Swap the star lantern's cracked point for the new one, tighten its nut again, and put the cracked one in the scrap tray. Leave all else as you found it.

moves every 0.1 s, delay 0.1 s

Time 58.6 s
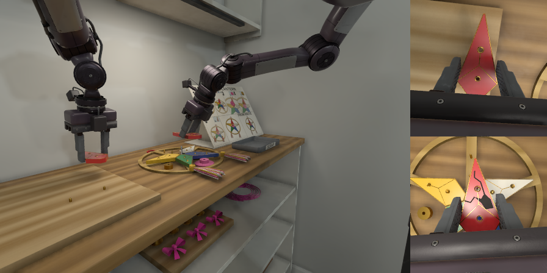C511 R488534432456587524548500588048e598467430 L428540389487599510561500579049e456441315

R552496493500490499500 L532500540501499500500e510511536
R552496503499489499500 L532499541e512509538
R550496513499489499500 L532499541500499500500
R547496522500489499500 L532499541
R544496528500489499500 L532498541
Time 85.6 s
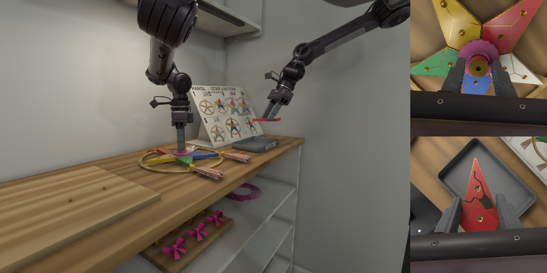C511 R565525469451587493485500599047e658431440 L481544430500600500498500600030e486462354

hold
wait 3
L500499498500519500500
L500500498500539500500
L500500498500548500500
L500501498500552500500
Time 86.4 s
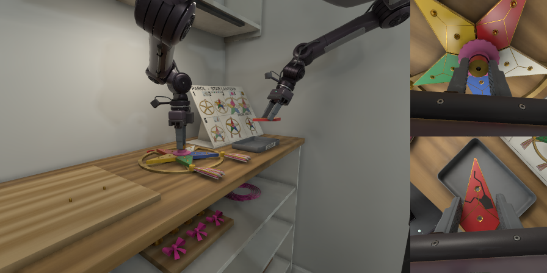C511 R565525469451587493485500599047e658431440 L481544430500600500527500596027e485460354

L500501498500553500500
L500501498500554500500
L500501498500554500500
L500501498500554501500
L500501498500554501500
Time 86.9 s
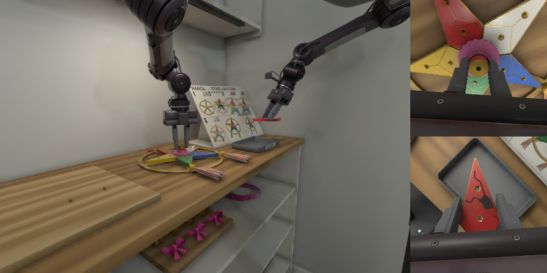C511 R565525469451587493485500599047e658431440 L481544430500600500596500527027e481455357

L500501498500554500500
L500501498500554500500e496487510
L500501498500554501500
L499501498500555501500
L499501498500554500500
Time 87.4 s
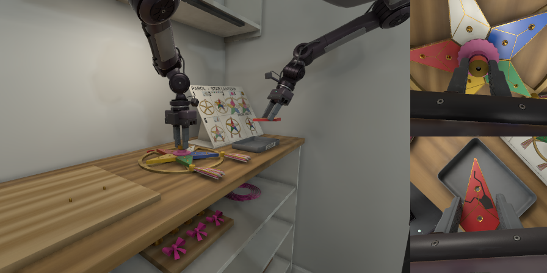C511 R565525469451587493485500599047e658431440 L481544430500600500572500431027e477449360

L499501498500554500500
L499501498500554501500
L499501498500554501500
L499501498500554500500
L499501498500554500500
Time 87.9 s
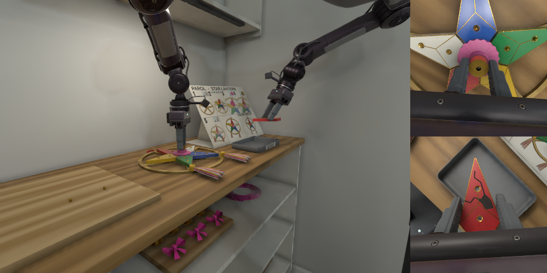C511 R566525469451587493485500599047e658431440 L481544430500600500476500403027e475443363

L499501498500554500500
L500501498501554500500
L500501499501554500500
L500501499500554500500e505486512
L500501499500554500500
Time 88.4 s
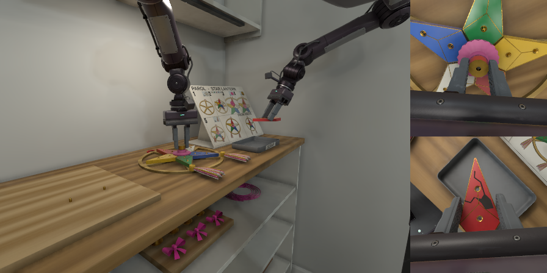C511 R565525469451587493485500599047e658431440 L481544430500600500404500472027e474437366

L500501499500554501500
L500502498501555500500
L500502498501555500500
L500501498500554500500
L500501498500554501500e507493508
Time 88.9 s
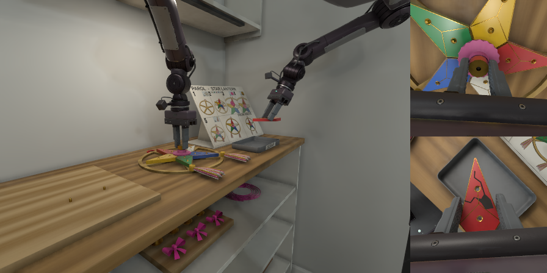C511 R565525469451587493485500599047e658431440 L481544430500600500428500569027e475429370

L500502498500553501500
L500501498500548500500
L500501498500540500511
L500500498500523500500
L500499498
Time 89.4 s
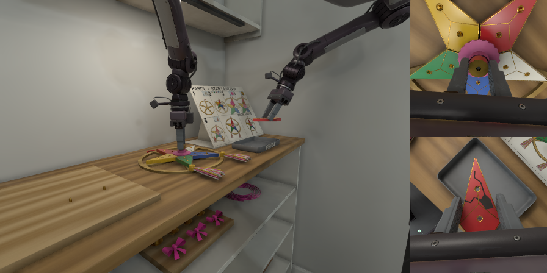C511 R565525469451587493485500599047e658431440 L481545430500600500512500599027e478423374

hold
hold
hold
hold
hold
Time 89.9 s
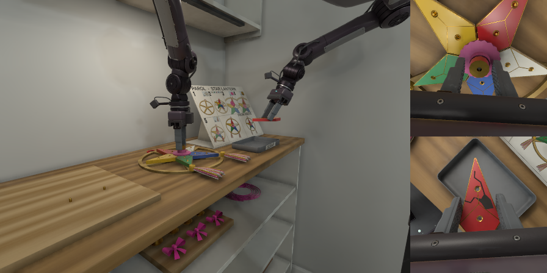C511 R565525469451587493485500599047e658431440 L481545430500600500518500598038e478422374

hold
hold
L500499498500482500500
L500499498500462500500
L500500498500452500500
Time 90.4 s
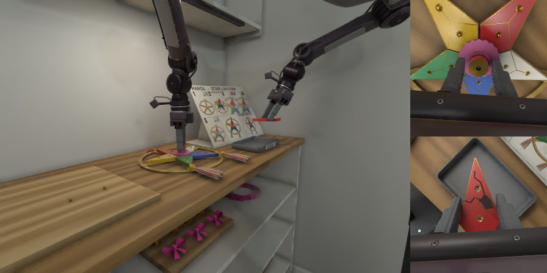C511 R565525469451587493485500599047e658431440 L481544430500600500499500600038e477423374

L500500498500448500500
L500499498500447500500
L500499498500446501500
L500499498500446501500
L500499498501446500500
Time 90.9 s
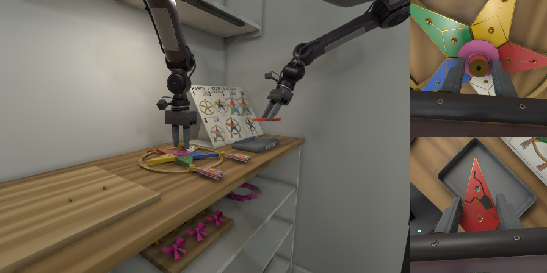C511 R565525469451587493485500599047e658431440 L481544430500600500415500552038e475430370

L500500498501446500500
L500500498500446500500
L500499498500446500500
L500499499500446500500
L500499499500446500500
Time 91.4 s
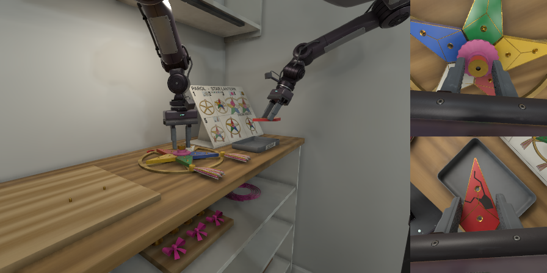C511 R565525469451587493485500599047e658431440 L481544430500600500412500452038e475438365

L501499498500447500500
L500500498500447500500
L500500498501446500500
L500499498501446500500
L500499498500446500500
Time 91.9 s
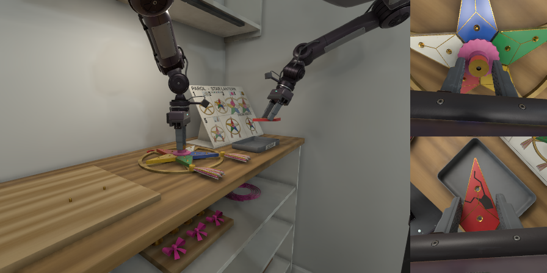C511 R565525469451587493485500599047e658431440 L481545430500600500497500400038e476445362

L500499498500446500500
L501499498500446500500
L500499498500446500500
L500500499500446500500
L500500498500446500500
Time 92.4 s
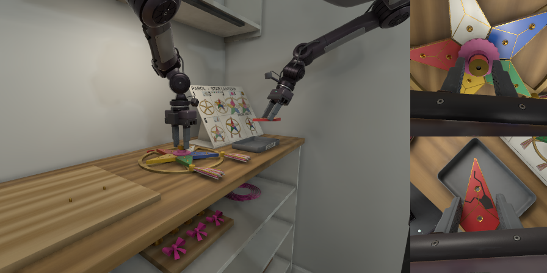C511 R565525469451587493485500599047e658431440 L481544430500600500585500447038e478451359

L501499498500446500500
L501499499500446500500
L500499499501446500500
L500499498501446500500
L500499498500446500500e507507499
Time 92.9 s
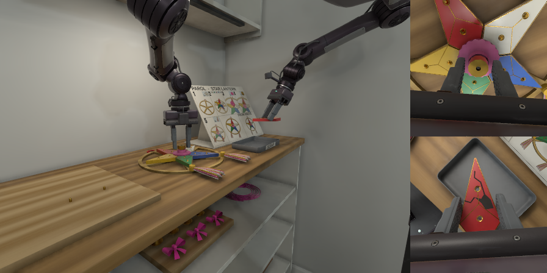C511 R565525469451587493485500599047e658431440 L481544430500600500588500547038e482457356

L500499498500446500500
L500499499500447500500
L500499499501453500500
L500500498501462500500
L500500498500478500500
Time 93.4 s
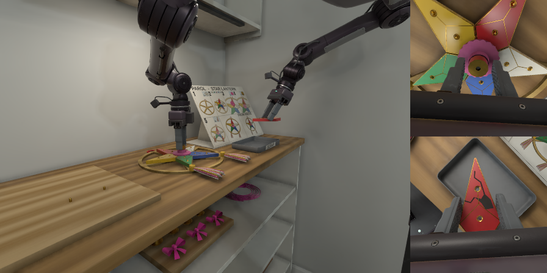C511 R565525469451587493485500599047e658431440 L481544430500600500511500599038e486462354

L500499498500493500500
hold
L500499498500500500462
hold
hold
hold
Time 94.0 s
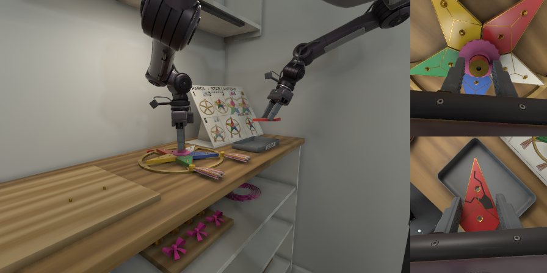C511 R565525469451587493485500599047e658431440 L481545430500600500498500600038e488463353

hold
hold
hold
hold
L500500498500519500500
L500500499500538500500
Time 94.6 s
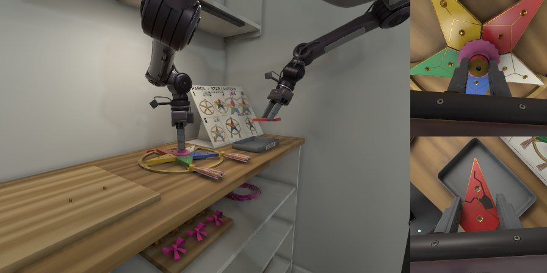C511 R565525469451587493485500599047e658431440 L481544430500600500502500600026e488463353

L500501498500547500500
L500502498500552500500
L500502498500553500500e490486508
L500502498500554500500
L500502498500554500500
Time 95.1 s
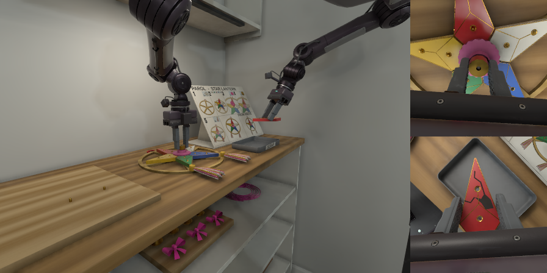C511 R565525469451587493485500599047e658431440 L481545430500600500583500556026e483458356

L500502498500554500500
L500502498500554500500
L500502498500554500500
L500502498500554501500
L500502498500554501500
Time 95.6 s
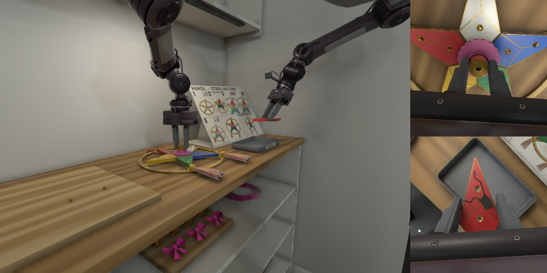C511 R565525469451587493485500599047e658431440 L481545430500600500585500447026e478451359

L500502498500554500500
L500502498500555500500
L500502498500554500500
L500502498500554500500
L500502498500554501500
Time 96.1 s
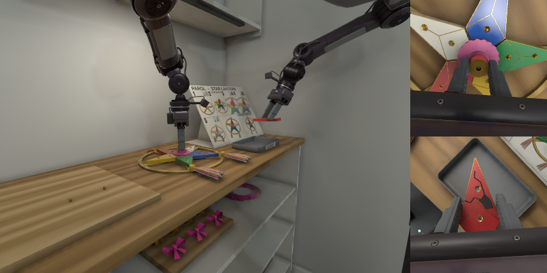C511 R565525469451587493485500599047e658431440 L481545430500600500508500400026e477447361

L500502498500554501500
L500502498500554500500
L500502498500554500500
L500502498500555500500e502486510
L500502498500555500500
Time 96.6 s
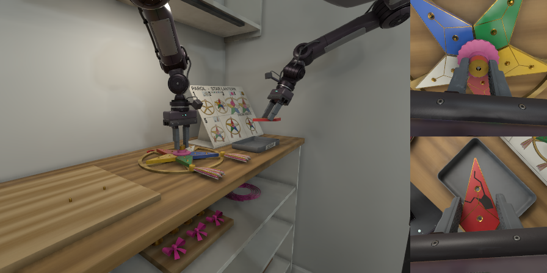C511 R565525469451587493485500599047e658431440 L481545430500600500418500443026e475441364

L500502499500554500500
L500502499500554500500
L500502498500554500500
L500502498500554500500
L500502498500554500500
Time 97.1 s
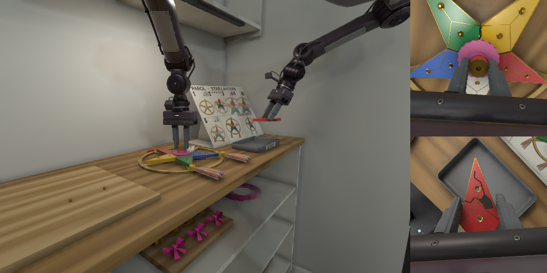C511 R565525469451587493485500599047e658431440 L481545430500600500410500543026e475433368

L500502498501555500500
L500502498501555500500
L500502498500553500500
L500502498500546501500
L500502498500537501512
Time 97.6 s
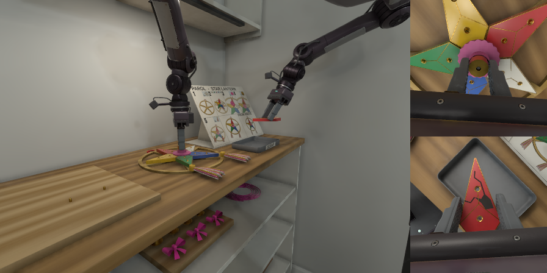C511 R565525469451587493485500599047e658431440 L481545430500600500489500599026e477425373

L500501498500522500500
L500500498
L500499498
hold
hold
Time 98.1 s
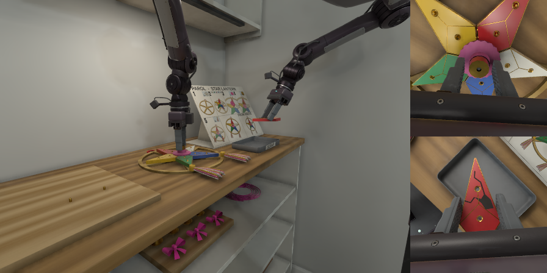C511 R565525469451587493485500599047e658431440 L481545430500600500516500599038e478423374

hold
hold
hold
hold
hold
L500500498500483500500
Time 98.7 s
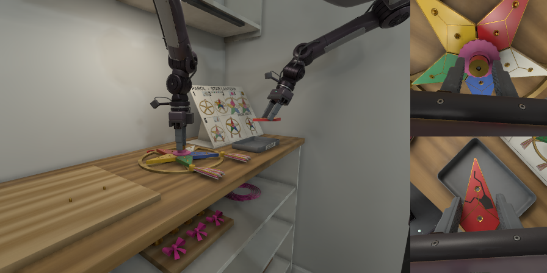C511 R565525469451587493485500599047e658431440 L481545430500600500516500599038e478423374

L500500498500465500500
L500499498500454500500
L500499498500449500500
L500500499501447500500
L500500498500446500500
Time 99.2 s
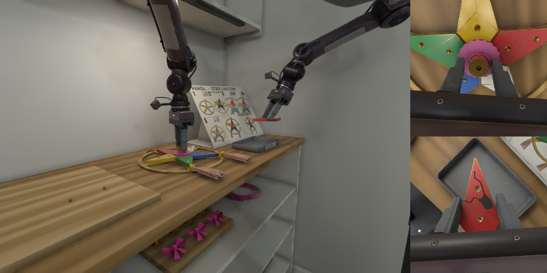C511 R565525469451587493485500599047e658431440 L481545430500600500444500583038e476427371

L500499498500446500500
L499499498500446501500
L500499498500446500500
L501499498500446500500
L500499498500446500500
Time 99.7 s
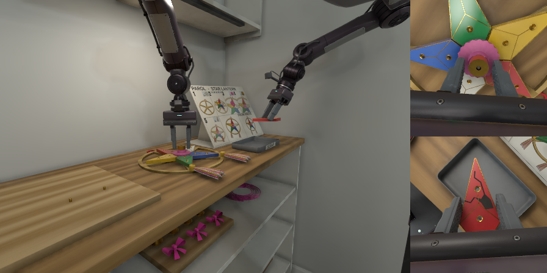C511 R565525469451587493485500599047e658431440 L481545430500600500400500492038e475435367

L500500498500446500500
L500500498500446500500
L500499499500446500500
L500499499500446500500
L500499498500447500500
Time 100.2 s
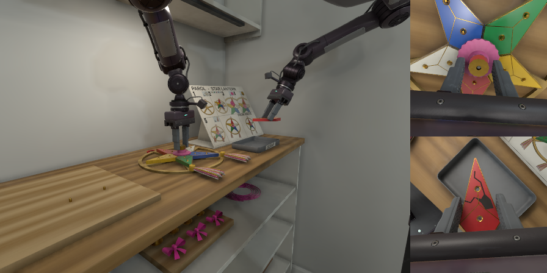C511 R565525469451587493485500599047e658431440 L481545430500600500457500410038e476442363

L500499498500446501500
L500499498500446501500
L501500498501446500500
L500500498501446500500
L500499498500446500500
